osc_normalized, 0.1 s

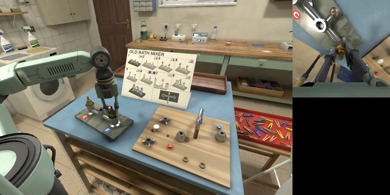R 609 97 104, 0 0 -100, 61 -79 0, 25. Base. Camera 216 -256 508, 76 35 -56, 40 -92 -4

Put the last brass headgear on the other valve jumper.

[0.000, 0.000, 0.000, -0.001, 0.000, -0.069, 1.00, 0.000, 0.000, 0.000]
